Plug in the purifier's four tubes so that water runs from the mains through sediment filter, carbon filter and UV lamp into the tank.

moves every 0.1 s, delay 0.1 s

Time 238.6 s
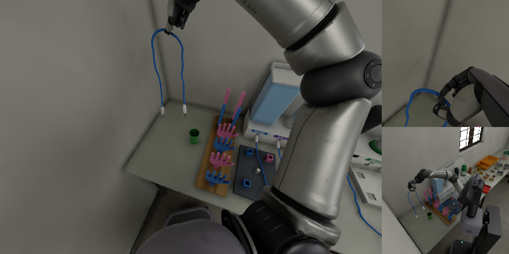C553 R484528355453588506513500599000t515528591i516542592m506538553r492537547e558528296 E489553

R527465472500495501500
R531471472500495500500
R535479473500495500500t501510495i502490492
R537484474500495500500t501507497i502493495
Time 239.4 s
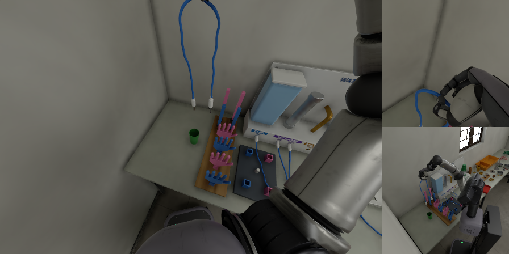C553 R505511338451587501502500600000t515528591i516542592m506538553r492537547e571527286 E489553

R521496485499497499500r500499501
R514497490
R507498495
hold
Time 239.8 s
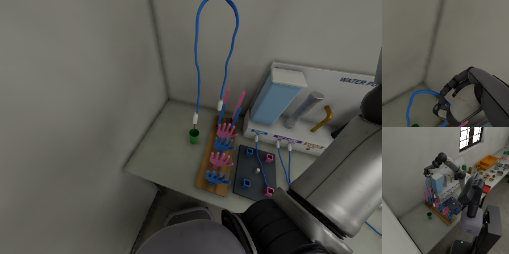C553 R514510333452588499498500600000t515528591i516542592m506538553r492536547e577529284 E489553

R500499499
hold
hold
hold
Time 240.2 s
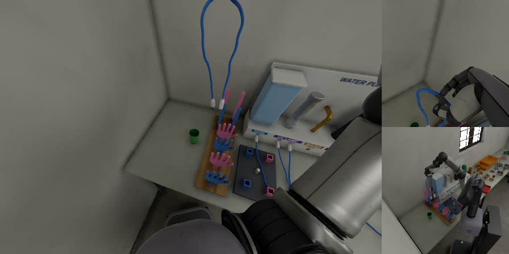C553 R515509332452588499498501600000t515528591i516542592m506538553r492536548e577529283 E489553

Rt500506498
hold
hold
hold
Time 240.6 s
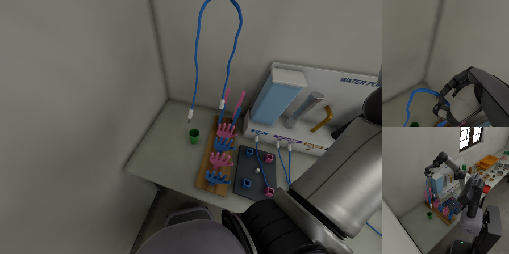C553 R515509332452588499498501600000t515528591i516542592m506538553r492536548e577529283 E489553

hold
hold
hold
hold
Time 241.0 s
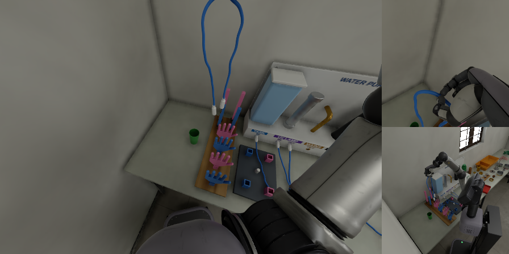C553 R515509332452588499498501600000t515528591i516542592m506538553r492536548e577529283 E489553

hold
hold
hold
hold
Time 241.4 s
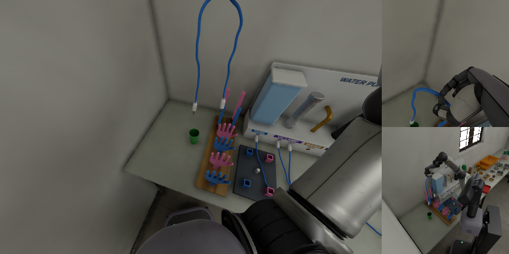C553 R515509332452588499498501600000t515528591i516542592m506538553r492536548e577529283 E489553

hold
hold
hold
hold
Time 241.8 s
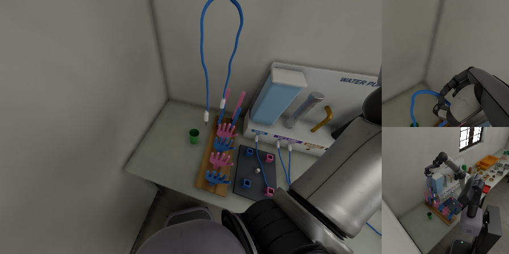C553 R515509332452588499498501600000t515528591i516542592m506538553r492536548e577529283 E489553

hold
hold
hold
hold
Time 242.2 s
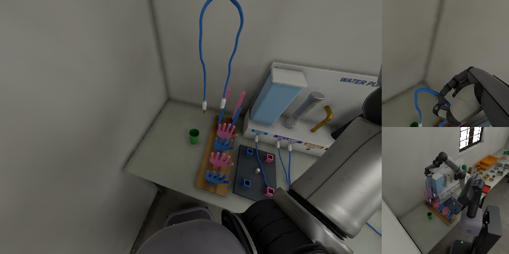C553 R515509332452588499498501600000t515528591i516542592m506538553r492536548e577529283 E489553

hold
hold
hold
hold
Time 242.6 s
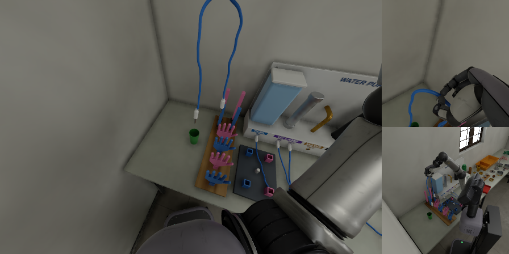C553 R515509332452588499498501600000t515528591i516542592m506538553r492536548e577529283 E489553

hold
hold
hold
hold
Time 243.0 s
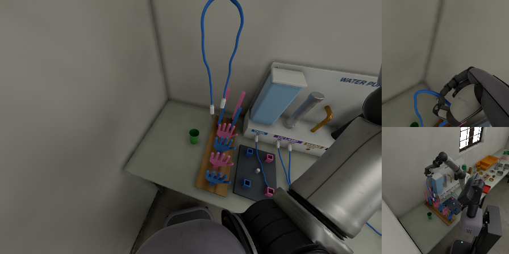C553 R515509332452588499498501600000t515528591i516542592m506538553r492536548e577529283 E489553

hold
hold
hold
hold
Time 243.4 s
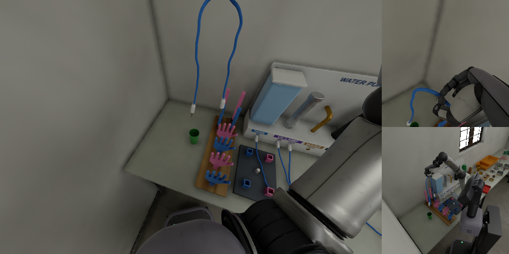C553 R515509332452588499498501600000t515528591i516542592m506538553r492536548e577529283 E489553

hold
hold
hold
hold
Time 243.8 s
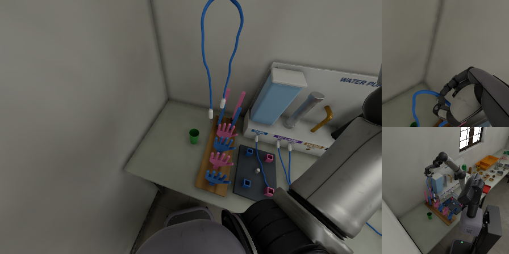C553 R515509332452588499498501600000t515528591i516542592m506538553r492536548e577529283 E489553

hold
hold
hold
hold
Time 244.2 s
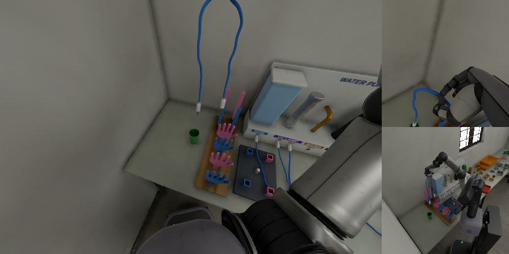C553 R515509332452588499498501600000t515528591i516542592m506538553r492536548e577529283 E489553

hold
hold
hold
B500499499
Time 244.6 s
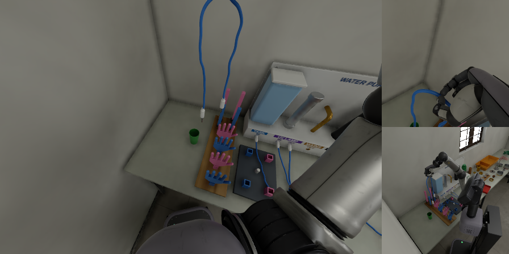C553 R515509332452588499498501600000t515528591i516542592m506538553r492536548e577529283 E489553

B498496492
B494491479
B490484464
B486477451
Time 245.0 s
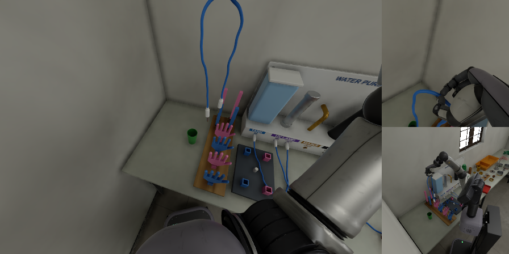C554 R515510332452588498498501600000t515528591i516542592m506538553r492536548e578529282 E489553

B483472440
B480469432
B479467427
B478467425
